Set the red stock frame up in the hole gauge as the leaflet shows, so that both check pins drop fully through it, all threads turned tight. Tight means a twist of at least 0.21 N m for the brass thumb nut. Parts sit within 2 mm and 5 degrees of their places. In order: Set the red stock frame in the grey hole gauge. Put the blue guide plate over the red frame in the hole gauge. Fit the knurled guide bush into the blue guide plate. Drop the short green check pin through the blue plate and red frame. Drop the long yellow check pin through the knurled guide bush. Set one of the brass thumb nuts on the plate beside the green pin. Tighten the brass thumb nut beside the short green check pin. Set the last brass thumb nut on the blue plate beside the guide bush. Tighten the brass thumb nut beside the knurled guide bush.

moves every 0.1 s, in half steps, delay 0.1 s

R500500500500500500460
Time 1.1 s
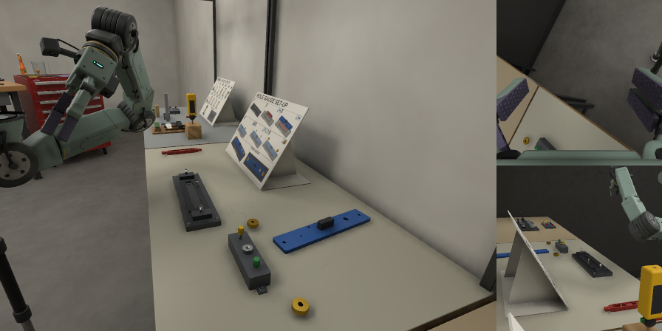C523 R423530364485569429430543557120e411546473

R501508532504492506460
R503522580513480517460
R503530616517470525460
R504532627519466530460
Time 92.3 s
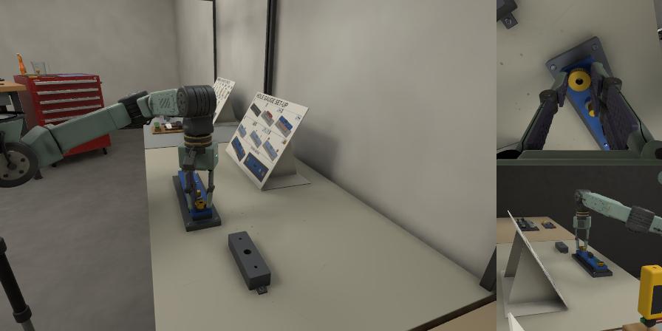C523 R474584402500600500405500530028e415539468

R500500500500616500500e502508501
R500500500499614502500e498494499
R500500500499614502500
R500500500500616500500e502506501
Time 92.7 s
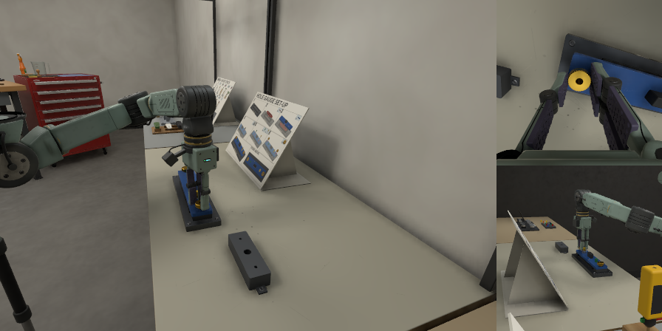C523 R474584402500600500458500591028e415539468

R500500500500614500500e498492499
R500500500500614500500
R500500500500616500500
R500500500500590500500
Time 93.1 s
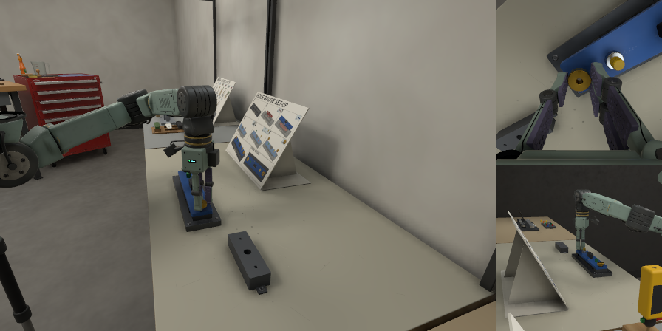C523 R474584402500600500539500592028e415541468

R500500500500544500500
hold
hold
R500500500500484500510e496488501
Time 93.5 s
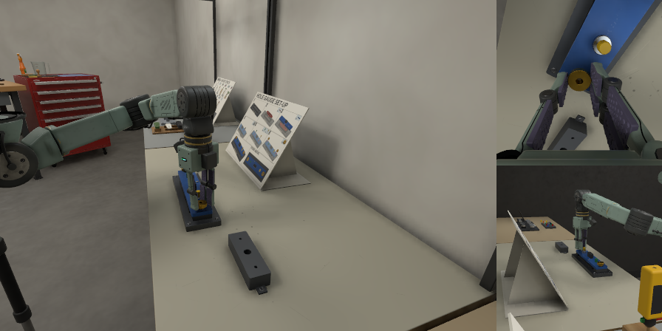C523 R474584402500600500565500576028e416542468

R500500500500464500506
R500500500500430500500
R500500500500398500500
R500500500500382500500
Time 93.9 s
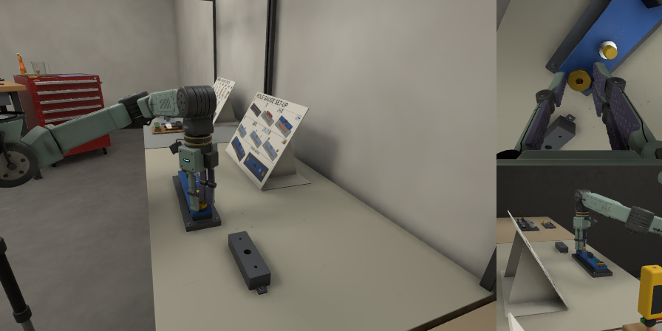C523 R474584402500600500533500595034e414538468

R500500500500382500500
R500500500500380500500
R500498500500378500500
R500498500500380500500
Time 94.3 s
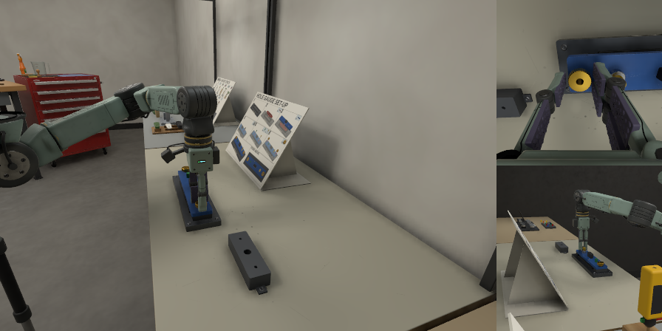C523 R474585402500600500449500586034e412531467

R500500500500382500500e496490499
R500500500500380500500
R500500500500380500500e501506503
R500500500501378498500e499502502
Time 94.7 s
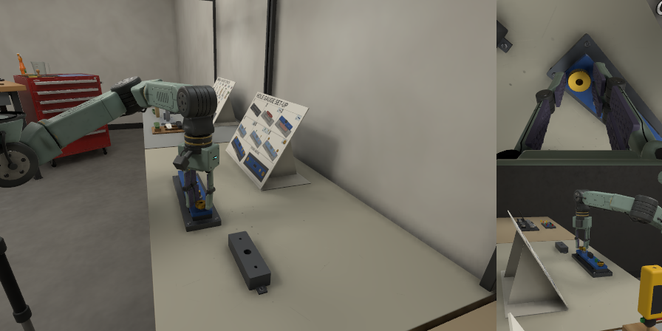C523 R474584402499600500401500516034e412529466

R500502500501380498500e499506504
R500500500500380500500e500500500
R500498500500380500500e498496499
R500500500500380500500e500502500
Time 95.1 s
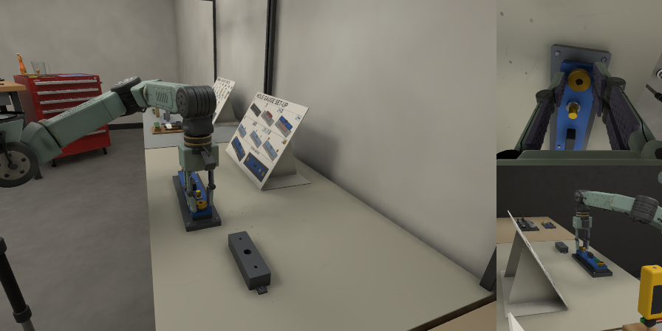C523 R474584401500600500424500435034e411529467

R500500500500380500500
R500500500500380500500e502504501
R500500500500380500500
R500502500500378500500e504506499
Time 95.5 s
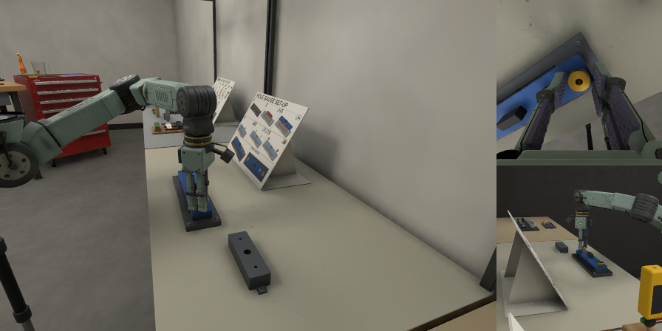C523 R474584401500600500502500400034e411529466

R499500502500382500500e500500500
R500500500500382500500e500500500
R500500500500380500500e500500500
R500500500500380500500e504506499
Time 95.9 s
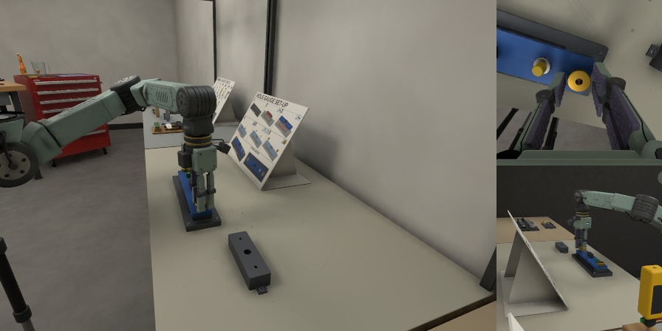C523 R474584402500600500577500436034e411529467

R500500500500378500500e502506501
R500500500500378500500
R500500500500390500500
R500498500500430500500e495482496
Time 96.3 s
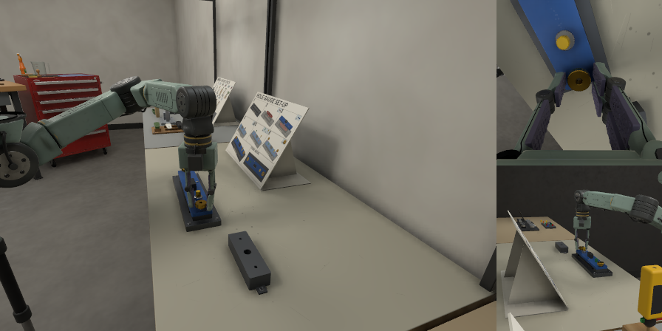C523 R474585402500600500598500519034e410526466

hold
hold
R500500500500500500500
hold
